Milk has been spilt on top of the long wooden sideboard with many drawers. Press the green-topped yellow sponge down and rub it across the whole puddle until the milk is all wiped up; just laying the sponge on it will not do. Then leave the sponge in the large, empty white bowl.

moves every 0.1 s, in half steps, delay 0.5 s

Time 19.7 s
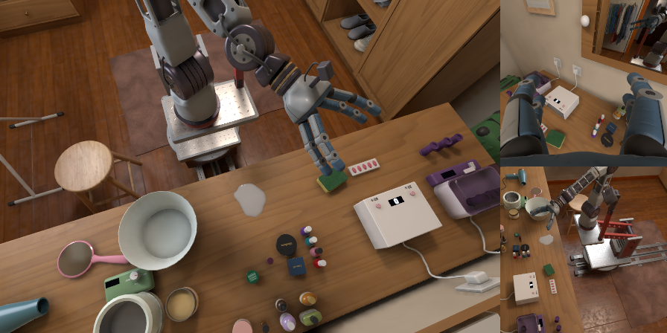C568 R547606305574530440439493421126t518426647i518574647m482574647r482426647e439555407

hold
B496500500
B486500500
B472500500
B459500500
B448500500
B441500501
B438500501
B439500500
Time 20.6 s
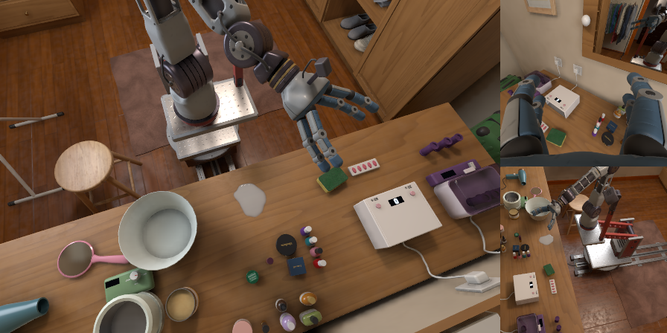C568 R546606308574530440439493421126t518426647i518574647m482574647r482426647e439555409

B442500500
B448500500
B458500500
B471500500
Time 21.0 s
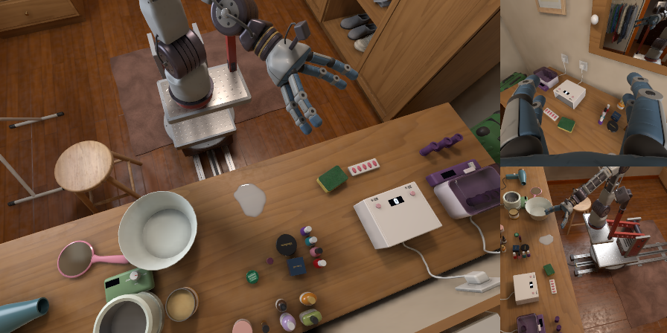C568 R539606330575530440440493421126t518426647i518574647m482574647r482426647e432555429

B485500501
hold
hold
hold
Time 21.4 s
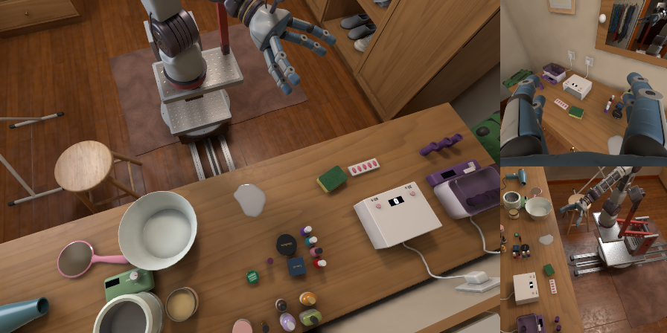C568 R531606353575530440439493421126t518426647i518574647m482574647r482426647e424555453

hold
hold
R505510496501498498500t500502500i500499500m500499500r500501500
R513524492t500505500i500495500m500495500r500505500
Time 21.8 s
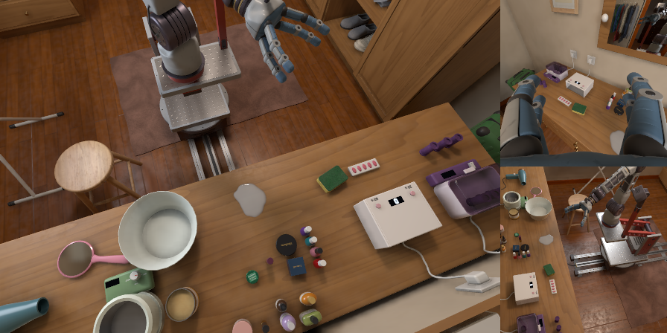C568 R530606359575530441440493421126t518426647i518574647m482574647r482426647e421555461

R526548486504496498500
R536568481508496496500t500504500i500496500m500496500r500504500
R549590472511498498500t500503501i500494502m500494502r500506502
R557600468512500500500t500515503i500478504m500478504r500522504
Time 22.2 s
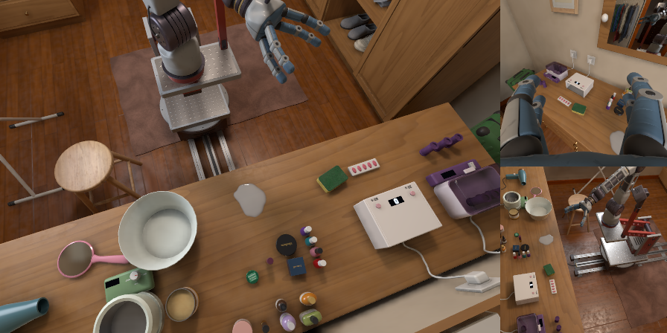C568 R530606358575530441440493421126t518426647i518574647m482574647r482426647e421555460

R562608467512506503500t500500499i500500499m500500499r500500499
R561610468514510504500t500505501i500491501m500491501r500509501
R560612470513512506500t500493498i500511497m500511497r500489497
R561610468512514508500
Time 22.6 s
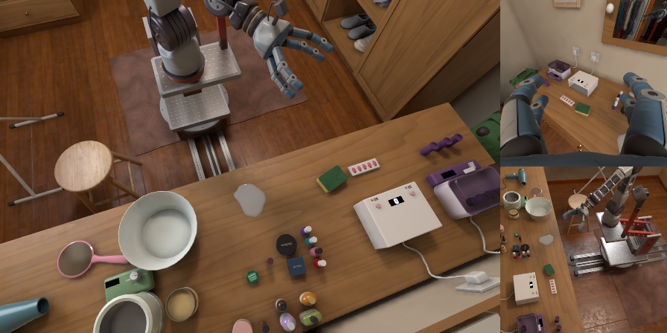C568 R536618355577531444442498419120t518432647i518568647m482568647r482432647e429553453

R560610470512518508500
R559610469510518507500
R554612469509518508500
R550616468506518509500
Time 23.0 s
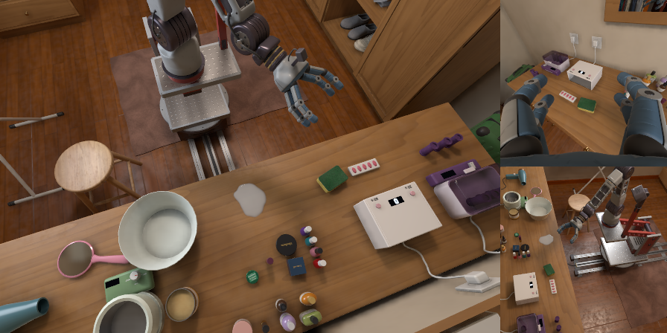C568 R549642348573538444438504422104t518438648i518558649m482558649r482442649e448555434

R546616470504518508500
R540616471504518508500
R531602475502516508500
R523586479497512508500
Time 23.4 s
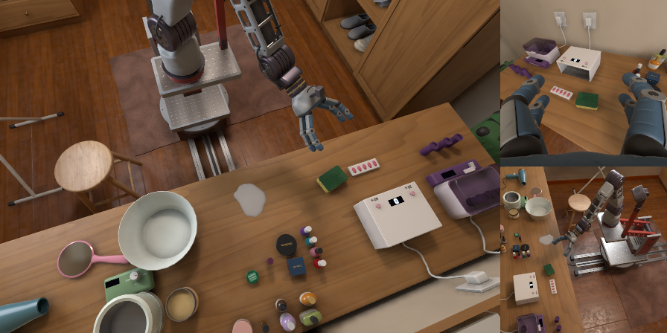C568 R562666341564547438428506431118t518433647i518567647m482567647r482433647e470563419

R514560485497508505500
R508538491499506502500
R503514495
hold
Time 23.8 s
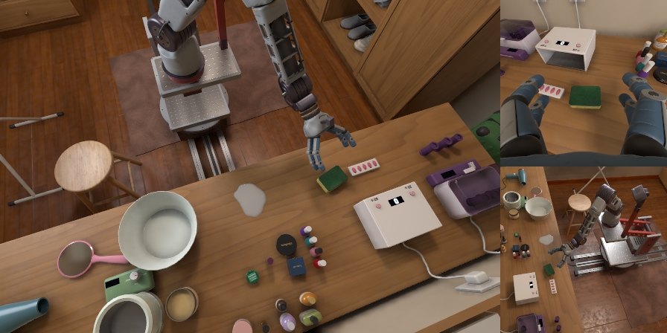C568 R570691335552553433419504441118t518433647i518567647m482567647r482433647e491578409

hold
hold
R502508497
R508518491t500503500i500499500m500499500r500501500
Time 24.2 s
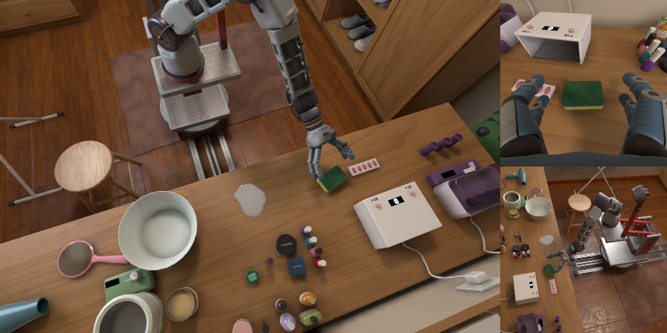C568 R573703332546553429416500446118t518433647i518567647m482567647r482433647e501589404

R515534484t500506500i500495500m500495500r500505500
R520544477499498502500t500509500i500492500m500492500r500508500
R521546475t500510500i500490500m500490500r500510500
R517536478t500508500i500490500m500490500r500510500
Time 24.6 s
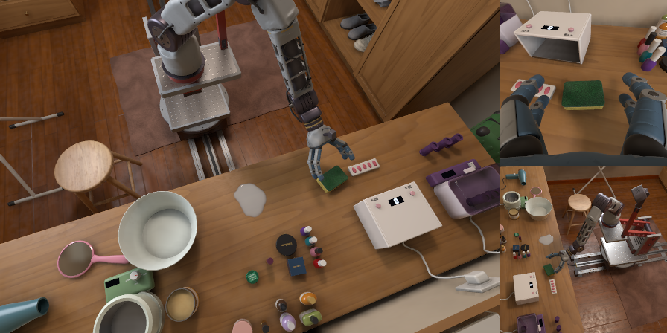C568 R573703331546553429416501446118t518433647i518567647m482567647r482433647e501589404

R513526484t500506500i500489500m500489500r500511500
R507518490t500504500i500489500m500489500r500511500
R503510495t500505500i500490500m500490500r500510500
Rt500506500i500496500m500495500r500505500
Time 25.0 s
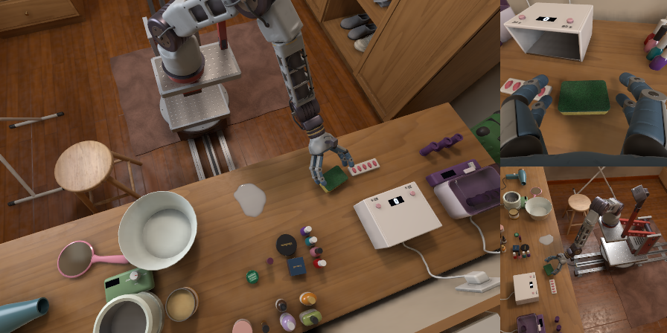C568 R576710327546553429416500445104t518441647i518560647m482560647r482440647e505595401

Rt500508500i500497500m500495500r500505500
Rt500501500m500495500r500505500
Rt500501500
Rt500501500m500494500r500505500
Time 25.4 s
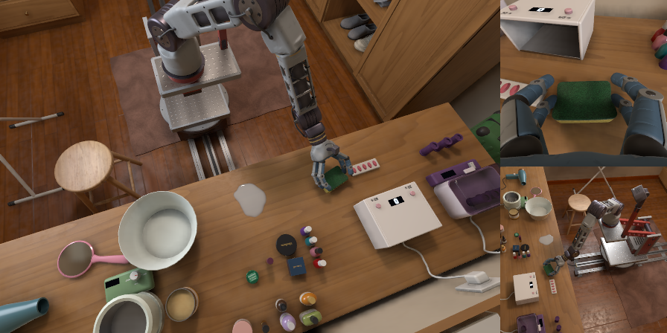C568 R579715324546553429416500445083t518449647i518548647m482551647r482450647e508601397

Rt500503500r500506500
Rt500499500i500498500m500497501r500502501
Rt500508500i500486499m500485500r500515500
Rt500501500i500500499m500498500r500502500
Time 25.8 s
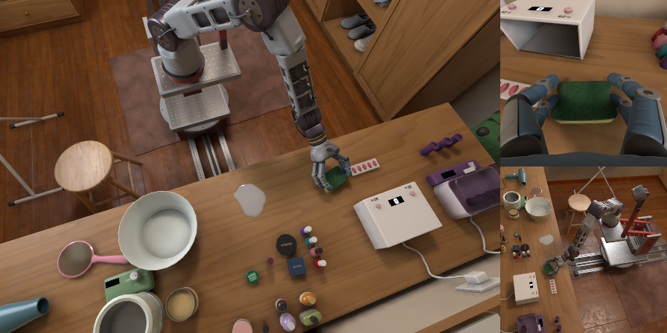C568 R579716324546553429416500445073t518454647i518544647m482549646r482451646e508602397

Ri500503500m500501500r500501500
Rm500496500r500503500
Rm500493500r500507500
R500498500m500491500r500508500
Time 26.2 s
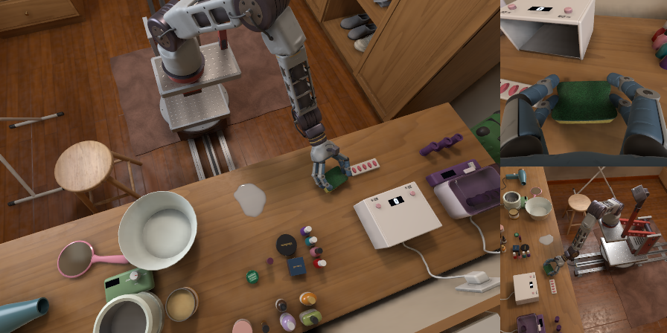C568 R579716324546553429416500445071t518456647i518542647m482549646r482451647e508602397

R500486500m500491500r500508500
R494470498m500491500r500509500
R478452493m500491500
R456446488m500491500r500509500
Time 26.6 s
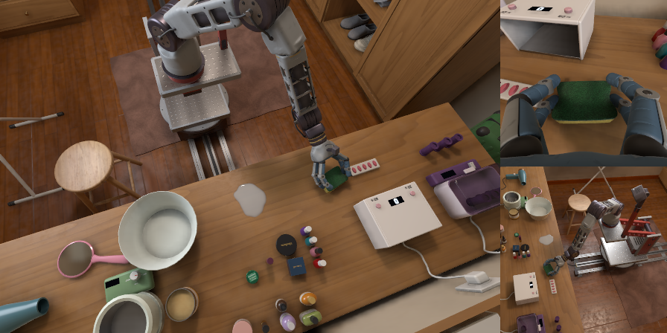C568 R579716324546553429416500445069t518457647i518542647m482549646r482452646e508602397

R424464477500502500500
R398484469502504501500
R383496464m500493500
R378498463500504500500
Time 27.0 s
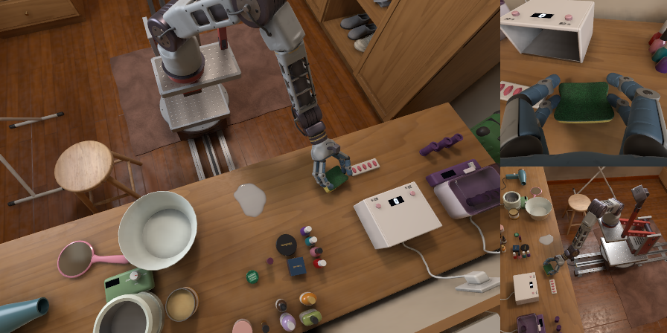C568 R578711324546553429416500445069t518457647i518542647m482545646r482455647e507599398

R378502460
R383504464500504500500
R397516468
R418532475
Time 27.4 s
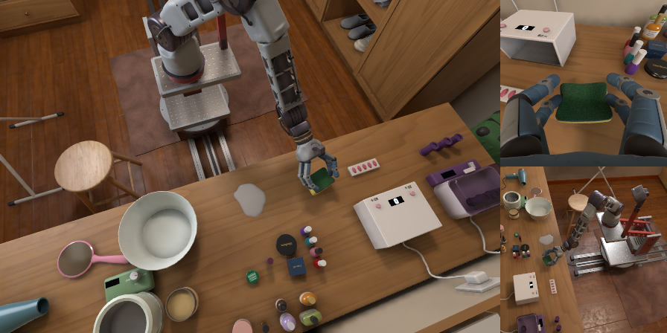C568 R560704319545554429416500446069t518457647i518543647m482543647r482457647e497590396

R451550484
R477554492r500507499
R492544497m500495499
R497526501
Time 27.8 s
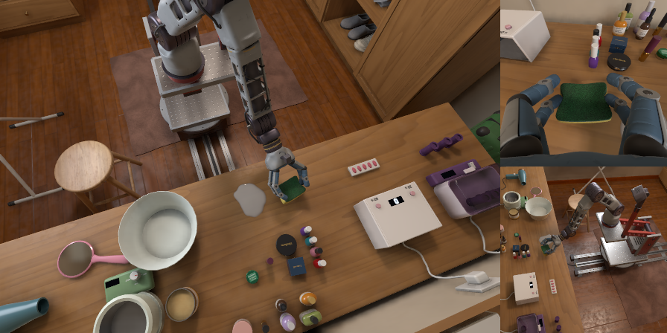C568 R534705311544554428414500448070t518457647i518543647m482542647r482457647e483585389

R500514500
R500508500
Rm500494500
Rr500509500
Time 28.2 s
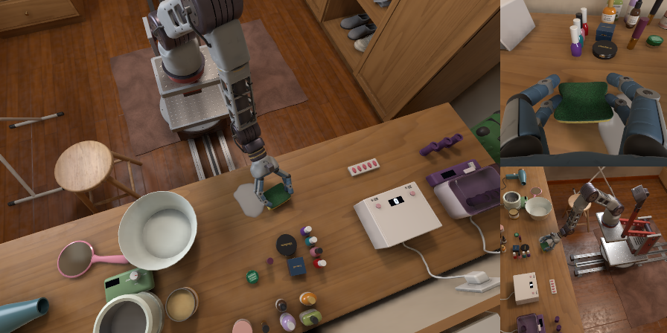C568 R525715308544554428414500448070t518457647i518543647m482542647r482457647e480591380

R496506502
R485504509
R467502517
R444502530r500510500
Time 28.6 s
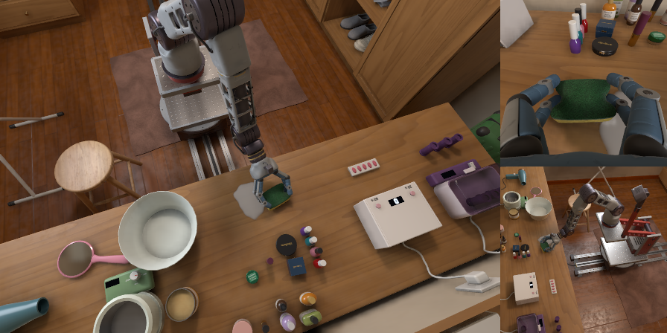C568 R525717308544553428414500449070t518457647i518543647m482543646r482456646e481593379

R428504541m500494501
R420504546r500510500
R418504544r500510500
R418502544m500493500
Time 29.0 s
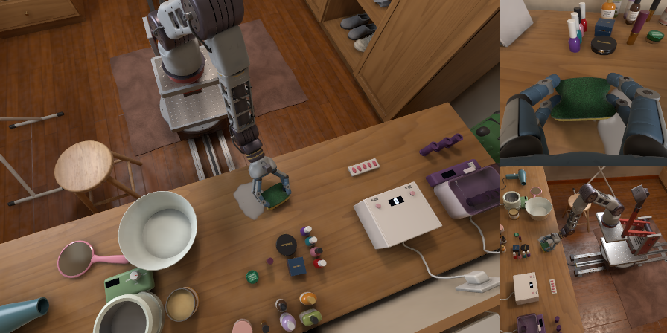C568 R523717309544553428414500449070t518457647i518543647m482543646r482456646e481593378

R420502534
R428504508
R442504476m500493499
R467502452m500493499
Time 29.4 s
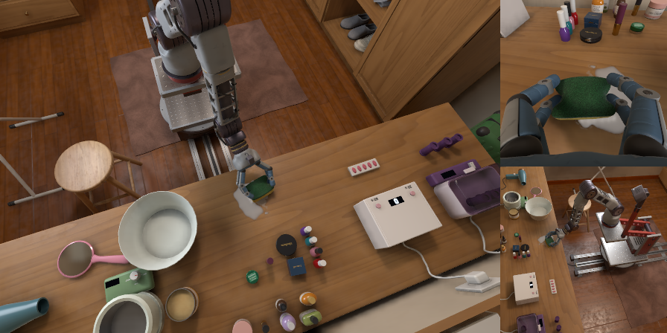C568 R508717318544553428414500449070t518457647i518543647m482544647r482456647e474590377

R499502440r500510500
R537502440499500502500
R567502448
R581500453m500494500
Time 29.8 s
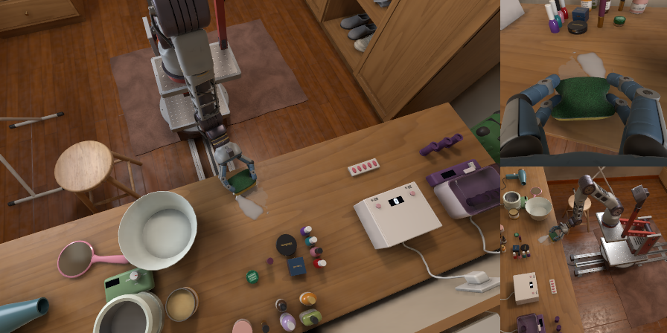C568 R493716322544553428414501449070t518457647i518543647m482543647r482456647e465588374

R583502454
R583502454r500507499
R572502452m500492500
R541502441
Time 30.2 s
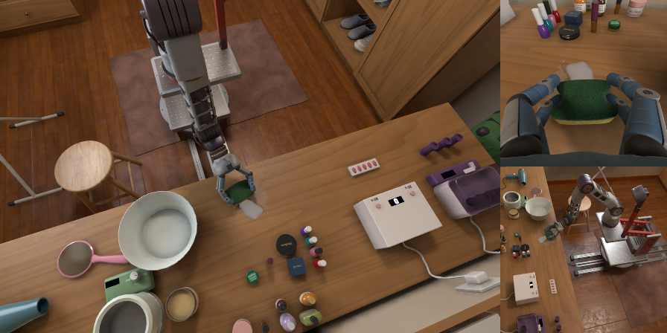C568 R495717311544554428414500449070t518457647i518543647m482543646r482458647e461589372

R503502437m500491500r500505500
R468500450
R445502474r500506500
R429504506
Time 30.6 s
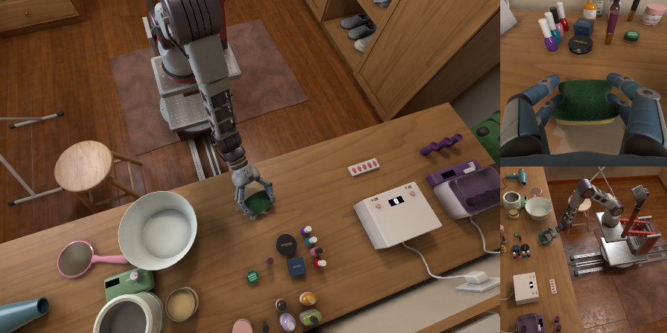C568 R511717301543554428414500449070t518457647i518543647m482545646r482460647e470592373

R421502532
R418502542
R418502544m500494500r500509500
R418502544
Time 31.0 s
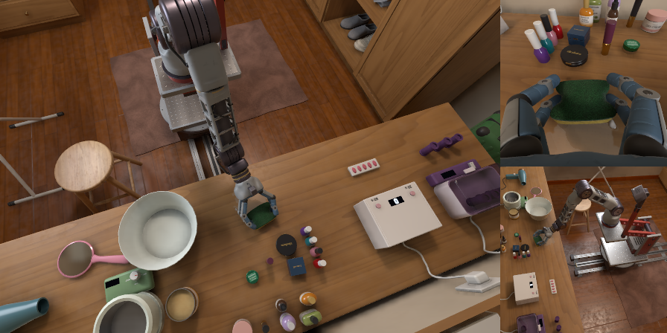C568 R510716290543554428414500448070t518457647i518543647m482542646r482456647e469595370

R426502540
R444504530m500494500r500510499
R464504522
Rm500494500
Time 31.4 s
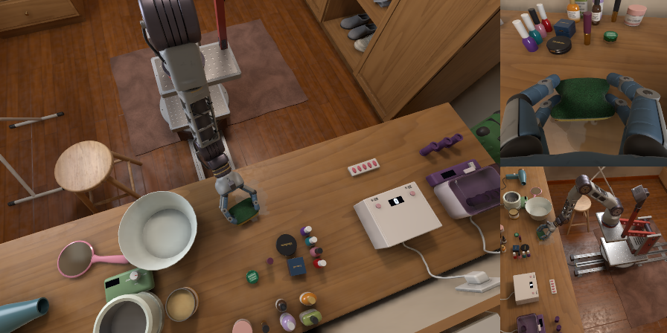C568 R494716296544553427414500449070t518457647i518543647m482542647r482456647e460593368

R493502503m500494500r500510500
hold
hold
hold
